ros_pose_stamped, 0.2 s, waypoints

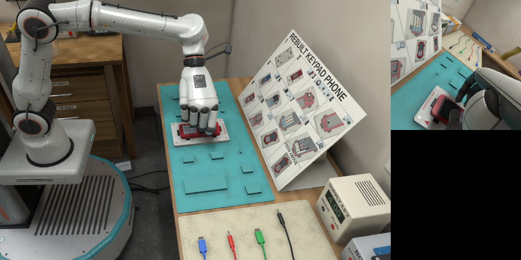R 633 -107 32, 0 -3 -100, 15 -99 3, 8, tips 25 46 153, 25 89 155, 9 62 101, -14 57 90, -30 56 81. Base. Camera 564 -819 704, 4 72 -69, 100 -3 2
pose: {position: {x: 0.6333, y: -0.1074, z: 0.0324}, orientation: {x: 0.997, y: 0.073, z: -0.002, w: 0.017}}
gripper: {position: 0.0083}
thumb: {thumb_x: 0.0246, thumb_y: 0.0456, thumb_z: 0.1531}
index: {index_x: 0.0250, index_y: 0.0888, index_z: 0.1546}
middle: {middle_x: 0.0092, middle_y: 0.0616, middle_z: 0.1009}
ring: {ring_x: -0.0139, ring_y: 0.0570, ring_z: 0.0902}
little: {little_x: -0.0299, little_y: 0.0562, little_z: 0.0813}
base: {forward: 0.0000, left: 0.0000, turn_left: 0.000}

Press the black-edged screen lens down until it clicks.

pose: {position: {x: 0.6378, y: -0.0992, z: 0.0286}, orientation: {x: 0.997, y: 0.076, z: -0.002, w: 0.017}}
gripper: {position: 0.0152}
thumb: {thumb_x: 0.0243, thumb_y: 0.0409, thumb_z: 0.1549}
index: {index_x: 0.0244, index_y: 0.0924, index_z: 0.1568}
middle: {middle_x: 0.0091, middle_y: 0.0619, middle_z: 0.1052}
ring: {ring_x: -0.0143, ring_y: 0.0570, ring_z: 0.0937}
little: {little_x: -0.0300, little_y: 0.0556, little_z: 0.0849}
